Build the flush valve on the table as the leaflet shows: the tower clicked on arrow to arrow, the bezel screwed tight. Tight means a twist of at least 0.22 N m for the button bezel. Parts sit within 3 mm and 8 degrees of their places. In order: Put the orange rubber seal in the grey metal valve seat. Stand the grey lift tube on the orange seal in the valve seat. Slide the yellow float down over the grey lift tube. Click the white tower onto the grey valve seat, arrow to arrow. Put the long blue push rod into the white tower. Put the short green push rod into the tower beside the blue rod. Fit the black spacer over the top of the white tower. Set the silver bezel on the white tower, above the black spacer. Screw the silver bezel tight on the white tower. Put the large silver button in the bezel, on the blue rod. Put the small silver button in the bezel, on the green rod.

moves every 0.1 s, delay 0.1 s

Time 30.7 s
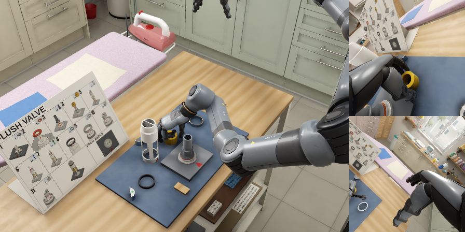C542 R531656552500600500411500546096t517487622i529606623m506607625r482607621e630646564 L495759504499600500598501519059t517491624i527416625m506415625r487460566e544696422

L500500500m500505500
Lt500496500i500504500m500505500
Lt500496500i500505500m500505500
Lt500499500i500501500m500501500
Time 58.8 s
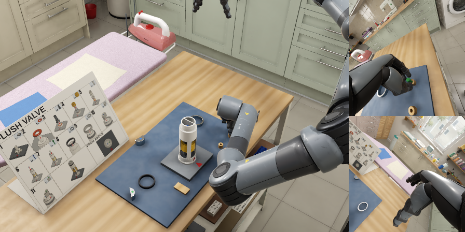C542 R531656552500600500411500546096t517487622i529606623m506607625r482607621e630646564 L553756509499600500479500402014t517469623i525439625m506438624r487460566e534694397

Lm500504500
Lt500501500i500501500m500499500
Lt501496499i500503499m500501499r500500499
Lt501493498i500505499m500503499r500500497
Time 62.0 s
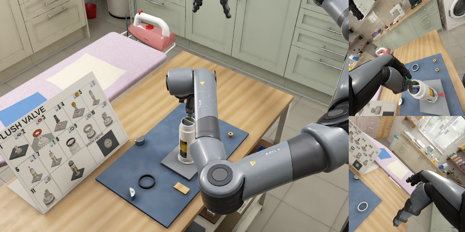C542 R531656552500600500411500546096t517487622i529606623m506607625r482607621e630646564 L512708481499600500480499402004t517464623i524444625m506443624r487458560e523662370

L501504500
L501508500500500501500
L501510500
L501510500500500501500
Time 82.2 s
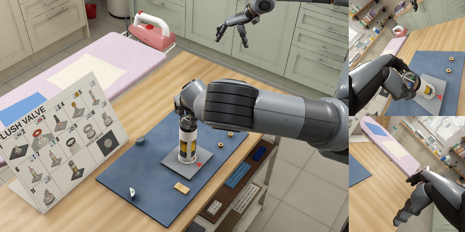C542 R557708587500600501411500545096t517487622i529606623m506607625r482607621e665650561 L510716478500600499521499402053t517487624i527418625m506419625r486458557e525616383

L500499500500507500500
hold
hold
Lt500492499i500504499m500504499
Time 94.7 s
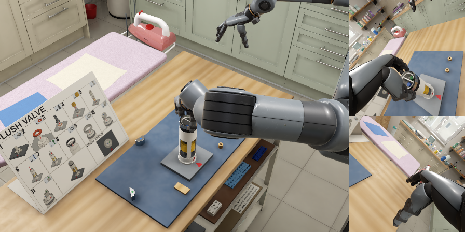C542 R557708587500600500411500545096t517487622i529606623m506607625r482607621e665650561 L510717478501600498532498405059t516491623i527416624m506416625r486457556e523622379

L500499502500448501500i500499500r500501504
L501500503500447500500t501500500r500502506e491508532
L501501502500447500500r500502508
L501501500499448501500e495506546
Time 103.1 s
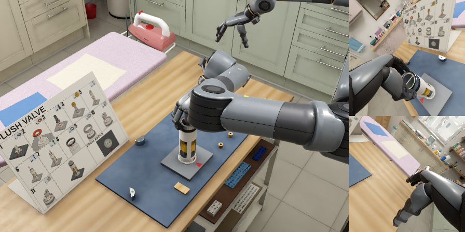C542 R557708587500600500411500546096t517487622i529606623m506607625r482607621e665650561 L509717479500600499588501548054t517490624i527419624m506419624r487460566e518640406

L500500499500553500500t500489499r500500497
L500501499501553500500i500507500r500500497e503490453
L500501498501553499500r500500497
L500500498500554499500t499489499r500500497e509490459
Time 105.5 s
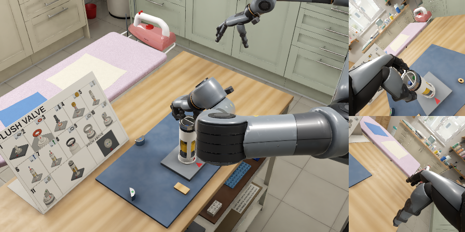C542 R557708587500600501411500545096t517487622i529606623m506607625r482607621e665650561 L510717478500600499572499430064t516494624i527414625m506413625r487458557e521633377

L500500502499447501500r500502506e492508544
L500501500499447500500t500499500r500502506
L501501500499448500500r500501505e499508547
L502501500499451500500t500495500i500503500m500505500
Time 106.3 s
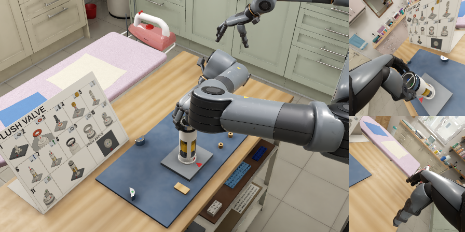C542 R557708587500600500411500546096t517487622i529606623m506607625r482607621e665650561 L509717479499600499579501561057t516490624i527417625m506418625r487460566e519642409

L500500499500524499500t501494500i500501500m500503500r500500499
L501500499500538500500t500489499i500502499m500504499r500500497e498487476
L500500499500547500500i500503500m500504499
L500500499500552500500t500489499i500505500m500506499r500500497e500486457
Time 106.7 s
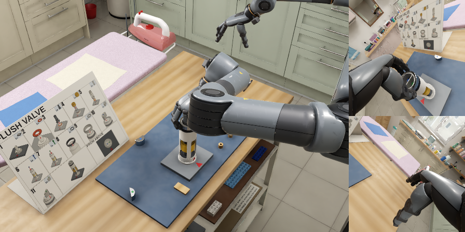C542 R557708587500600500411500545096t517487622i529606623m506607625r482607621e665650561 L509717479499600499594501535054t517489624i527418625m506419625r487460565e518640403

L500500499501553500500t500489499i500506500r500500497
L500500499501553499500r500500497e506489454
L500500499500554499500m500506499r500500497
L500500499500554500500r500500497e509489464
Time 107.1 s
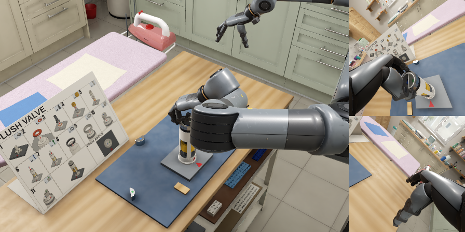C542 R557708587500600500411500545096t517487622i529606623m506607625r482607621e665650561 L510717479500600499592500460053t517489623i527419625m506420624r487460561e519635385

L500500498501553499500
L500500498501548499500r500499498e507478493
L500500498501538499500
L500500499500531499500
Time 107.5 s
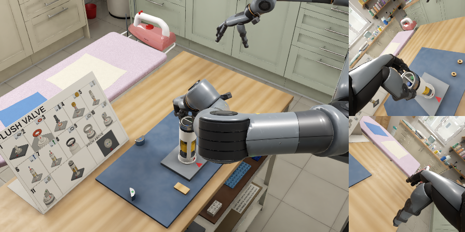C542 R557708587500600500411500545096t517487622i529606623m506607625r482607621e665650561 L510718479500600499538499407053t518488623i527418625m506419624r487460558e522628376

L500499499500519500500m500507499r500499499e505470522
L499499499
hold
hold
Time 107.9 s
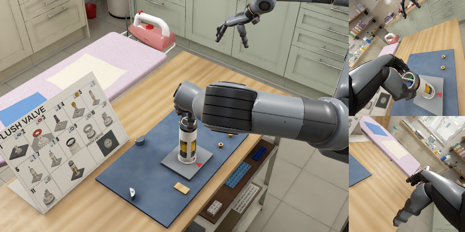C542 R557708588500600500411500546096t517487622i529606623m506607625r482607621e665650561 L510718478500600499509499400053t517488623i527418625m506419624r487458557e524618382

Lt500488499i500507499m500508498r500499500
Lt500480498i499511499m500512498
L500499499500500500500t501474496i499514499m500514497
L500500499500505500500m500514497
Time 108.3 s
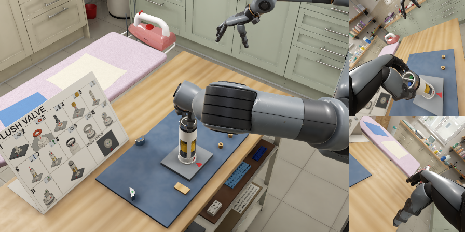C542 R557708587500600500411500546096t517487622i529606623m506607625r482607621e665650561 L510718478500600499509499400052t517488623i527418625m506419624r486457557e524618382

L499501499500510500500t501474495i499515498m500515496e503486516
L499501500500512500500e500497509
L500502500500513500500t501475496i499514498m500515497r500500499
L500502499500514500500e493524488
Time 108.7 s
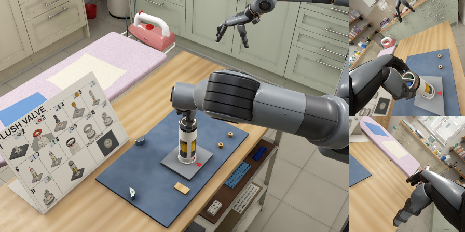C542 R557708587500600500411500546096t517487622i529606623m506607625r482607621e665650561 L510718478500600499497499400051t517487624i527419625m506420624r486457557e524614386

L499503499500518500500t501476496i499511499m500512498
L499504499499528500500t501479497i499510499m500511498
L499504499499535499500t501481497i499509499m500510498
L499505499500542499500
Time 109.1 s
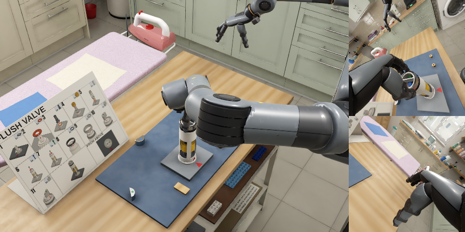C542 R557708587500600500411500545096t517487622i529606623m506607625r482607621e665650561 L510718478499600499468498405051t517488624i527419625m506420625r486457556e521627382

L498505498500547499500
L499505498500550499500t501479497i499510499m500511498e493524539
L499505499499551500500t501476496i499512499m500513497e497516545
L499504499499551500500t501475496i499513499m500514497e499515548
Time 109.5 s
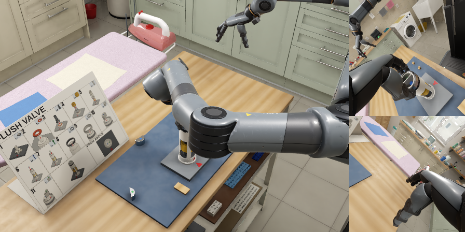C542 R557708587500600501411500546096t517487622i529606623m506607625r482607621e665650561 L510718478499600499415499447052t517488623i527419625m506420625r486457556e518641392

L499504499499551500500e503513546
L499504499499547500500t501476496m500513497e506507542
L499504499499542500500t499477496i499512498e507502536
L499504497499528501500t495477497m500511498e504500522
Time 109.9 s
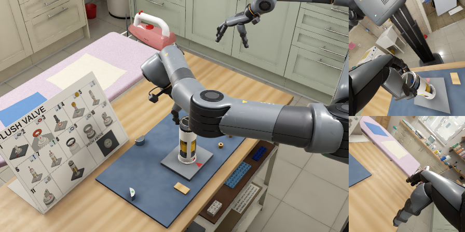C542 R557708587500600500411500546096t517487622i529606623m506607625r482607621e665650561 L509718479500600500401500517051t521488624i527419625m506421624r486457556e519645410

L498503496499513501500
Lt491478496i499511499m500509498
Lt490478496m500508498
Lt494481497i500510499m500507498
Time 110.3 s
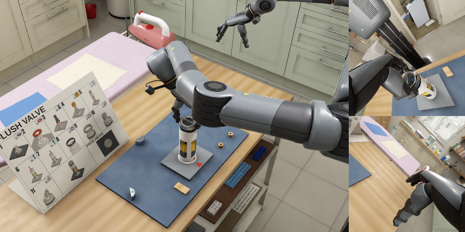C542 R557708588500600500411500546096t517487622i529606623m506607625r482607621e665650561 L510718479499600499408500539051t524488624i527419624m506422624r486457556e520644416

L498503496t496492500i500505500m500504500
Lt500501500i500501500m500501500
Lt500501500i500499500m500499500
Lt501501500i500498500
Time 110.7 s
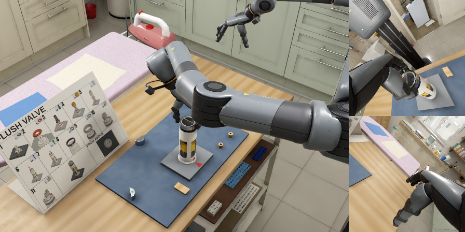C542 R557708587500600500411500546096t517487622i529606623m506607625r482607621e665650561 L510718479499600499408500540053t523489624i527419625m506421625r486457556e520645416

Lt501502500i500497500m500499500
Lt501504500i500496500m500497500
Lt497506500i501494500m500491500r500502504
Lt495504500m500490500r500501505
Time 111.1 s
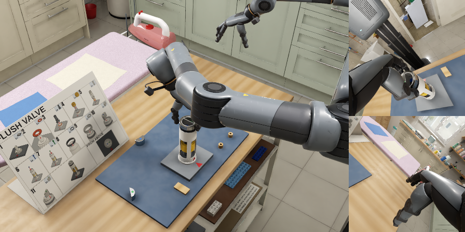C542 R557708587500600500411500545096t517487622i529606623m506607625r482607621e665650561 L509719478499600499409500541059t524492624i527416625m506418624r486457556e520645416

Lt494502500m500494500r500500507
Lm500499500r500501506
Lm500502500r500501505
Lt499500500
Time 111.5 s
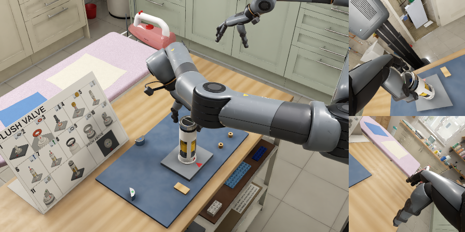C542 R557708587500600500411500545096t517487622i529606623m506607625r482607621e665650561 L509719478499600499409500541069t518496624i527411625m506409624r487459563e520645416

Lm500501500
Lr500500501
Li500502500m500501500
L499490499500499500500t500494500i499507500m500507500
L498477499500496500500t500489500i499512500m500512500
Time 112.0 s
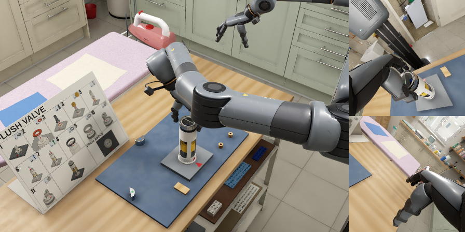C542 R557708587500600500411500546096t517487622i529606623m506607625r482607621e665650561 L509719478499600498409500541067t517496624i527412625m506412625r487460567e520645416

L488474495500488500500t500489500i499511500m500512500
L475481490500480500500t500491500i500505500m500505500
L465489489500475500500t500498500i500503500m500503500e498497489
L463495491500473500500t500498500e499498493
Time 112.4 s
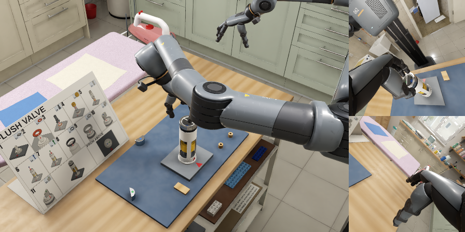C542 R557708587500600500411500546096t517487622i529606623m506607625r482607621e665650561 L502709476499600498402499520044t517484624i526423625m506423625r487460567e519641411

L464497496500473500500t500498500i500503500m500503500e500502498
L467498500500473500500t499500500i500501500m500501500e500504502
L470499505500473500500t499499500e501505507
L472500508500473501500i500499500m500499500e501503509
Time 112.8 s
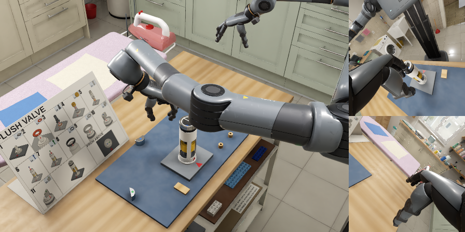C542 R557708587500600500411500545096t517487622i529606623m506607625r482607621e665650561 L486708474500600498402499479041t517483624i526426625m506426625r487460567e519642410

L474502512500473501500
L475503517500473501500
L478508520500474500500
L482513523500474500500
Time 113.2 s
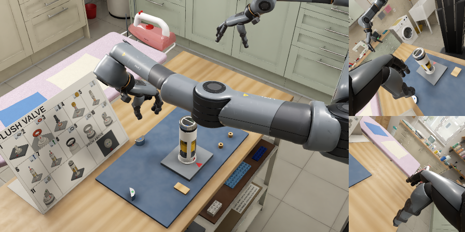C542 R557708587500600500411500545096t517487622i529606623m506607625r482607621e665650561 L475709480500600498419498441041t516482624i526425625m506425625r487460567e520644416

L485518524500473501500
L488521523500473501500
L491524520501473501500e497504492
L493526518501473501500
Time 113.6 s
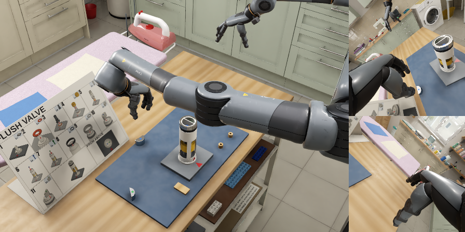C542 R557708587500600500411500546096t517487622i529606623m506607625r482607621e665650561 L469717490500600497449498414041t516482624i526425625m506425625r487460567e522649422

L494528514500473501500
L497529513500474501500
L498530511500473501500
L499530508501473501500e497496494
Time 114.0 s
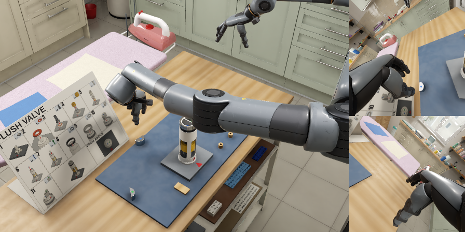C542 R557708587500600500411500545096t517487622i529606623m506607625r482607621e665650561 L467729497500600498487498401041t516482624i526425625m506425625r487460567e521651417

L500531506500473501500
L501531504500473501500
L502531503500474501500
L502530501500474500500
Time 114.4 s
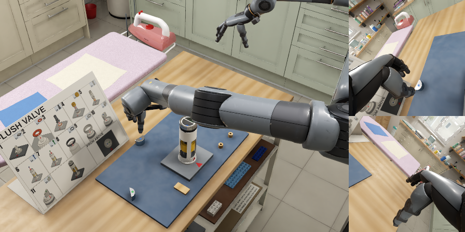C542 R557708587500600500411500546096t517487622i529606623m506607625r482607621e665650561 L466742499500600498528498404041t516482624i526425625m506425625r487460567e521648418

L501520500500482501500
L500508500500493501500
hold
hold
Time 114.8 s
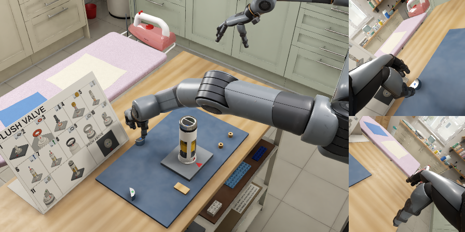C542 R557708588500600500411500546096t517487622i529606623m506607625r482607621e665650561 L466749500500600499547499412041t516482624i526425625m506425625r487460567e525645427

hold
hold
L501509500
L501517500
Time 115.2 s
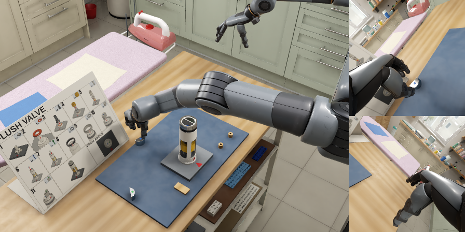C542 R557708587500600500411500545096t517487622i529606623m506607625r482607621e665650561 L466749499499600499547499412041t516482624i526425625m506425625r487460567e525645427

L500520499
L499517499
L500516499
L500513500
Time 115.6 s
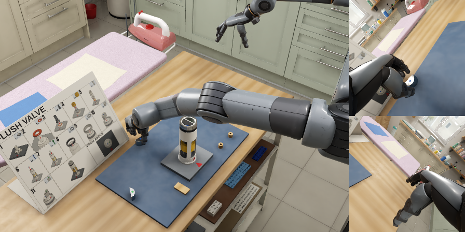C542 R557708587500600500411500545096t517487622i529606623m506607625r482607621e665650561 L466757499500600498547499412041t516482624i526425625m506425625r487460567e525653427

L501508500
hold
hold
Lt500496500i500503500m500503500
L500500500t500490500i499508500m500508500
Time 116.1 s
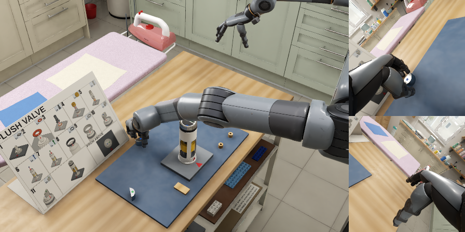C542 R557708587500600500411500545096t517487622i529606623m506607625r482607621e665650561 L466760499499600498547499412041t516482624i526425625m506425625r487460567e526657427

Lt500487500i499512500m500512500
Lt501497499i500501500m500501500
Lt501494498i500503499m500503499r500500498
Lt500500499i500504500m500504500r500501500
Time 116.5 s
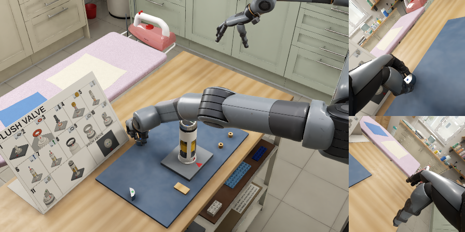C542 R557708587500600500411500545096t517487622i529606623m506607625r482607621e665650561 L466760499499600498547499412022t517472624i525433625m506434625r487460567e526657428

Lt500497500i500504500m500503500r500501500
Lt500494499i500504499m500503499r500500498
Lt501489498i500504499m500503498r500500497
Lr500500497
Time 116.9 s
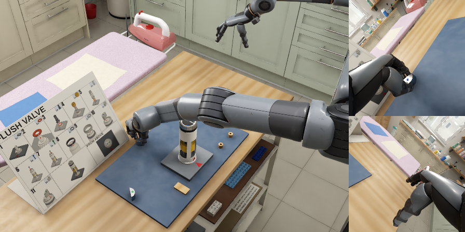C542 R557708587500600500411500545096t517487622i529606623m506607625r482607621e665650561 L466760499499600499547499412019t517471623i525435625m506436624r487460566e526657428

Li500505499m500504499r500500497
Lr500500497
Lr500500497
L500497500r500500497
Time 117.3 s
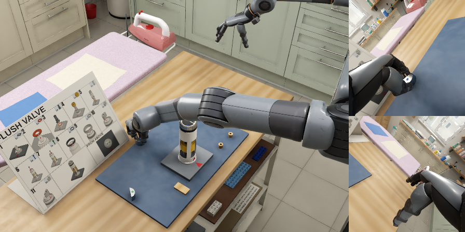C542 R557708587500600500411500545096t517487622i529606623m506607625r482607621e665650561 L466760499499600499547499412017t517469623i525435625m506436624r487460562e526657427

L500483500500504500500
L500467500500510500500
L501455499500515500500r500499498e488476475
L503449498500518500500e489477473
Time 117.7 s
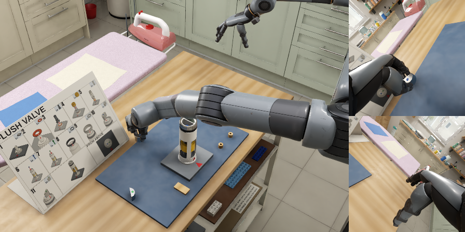C542 R557708587500600500411500546096t517487622i529606623m506607625r482607621e665650561 L466753499499600498541499409017t517469623i525435625m506436624r487460559e523652424

L505447497500520500500e490480473
L506447497500520500500r500498499e494482475
L508449496500519499500e496484479
L511449494500519499500e497482482
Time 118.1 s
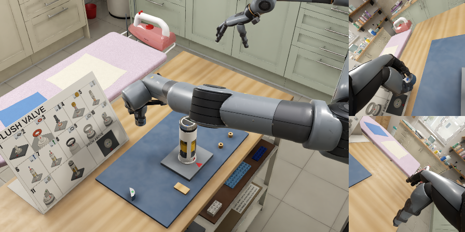C542 R557708587500600500411500545096t517487622i529606623m506607625r482607621e665650561 L468731498498600498514499401017t517469623i525435625m506436624r487459557e519643413

L517451491500520499500e499480480
L522455488500520499500e500480479
L530463483500519499500
L537473479500519499500
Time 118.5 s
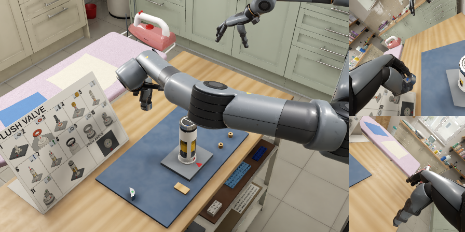C542 R557708587500600500411500545096t517487622i529606623m506607625r482607621e665650561 L475711495498600499485499401017t517469623i525435625m506436624r486457556e519634404

L542485477499519499500
L545496475499520499500e503491473
L546503475500520499500e504493474
L544507476500519499500e504497476
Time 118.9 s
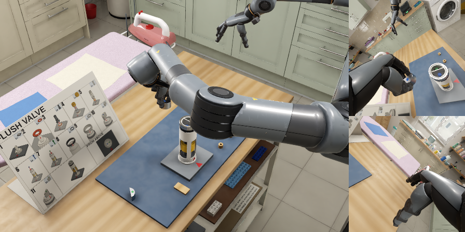C542 R557708587500600500411500545096t517487622i529606623m506607625r482607621e665650561 L492703485498600499458498409017t517469623i525435625m506436624r486457556e519628390

L535512481499515499500e502502485
L524515487499512499500e500505493
L512511494
L504505498500502499500t502491497
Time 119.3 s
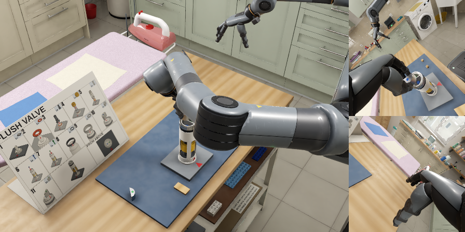C542 R557708587500600500411500545096t517487622i529606623m506607625r482607621e665650561 L507708477498600499438498421017t517469623i525435625m506436624r486457556e520628383

hold
hold
L499502499503500496500
L498505498507500492500
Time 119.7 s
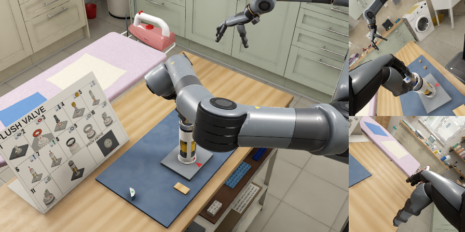C542 R557708587500600500411500545096t517487622i529606623m506607625r482607621e665650561 L508709476499600499437499423017t517469623i525435625m506436624r486457556e520629383

L497506497509500491500
L497505497508500493500
L499504498504499496500
L500503499
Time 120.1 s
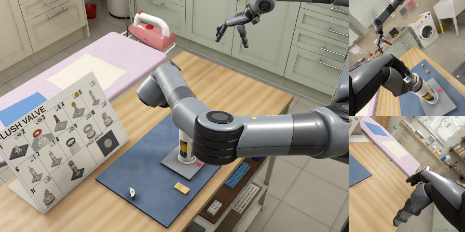C542 R557708587500600500411500545096t517487622i529606623m506607625r482607621e665650561 L508711476511599510437515423017t517469623i525435625m506436624r486457556e520636380

hold
L500501500
L499501499
hold
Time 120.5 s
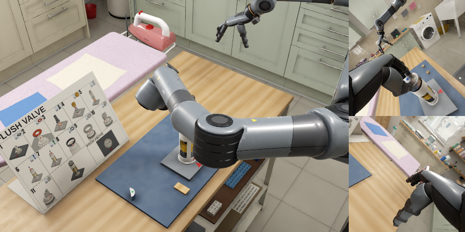C542 R557708587500600500411500545096t517487622i529606623m506607625r482607621e665650561 L508712475512599511438516423017t517469623i525435625m506436624r486457556e520637380

L500501499499500501500
L501502500497500502500
L501502501495501504500
L502503501494500505500t501492498i499507498m500503499
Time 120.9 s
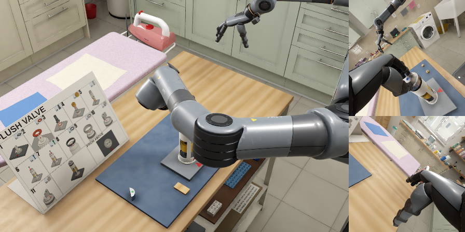C542 R557708587500600500411500546096t517487622i529606623m506607625r482607621e665650561 L508712475510599509438514423017t517469623i525434625m506436624r486457556e519636380

L502504502493500505500e500489509
L502505502494500505500e500489510
L502505500
L501503500499500501500
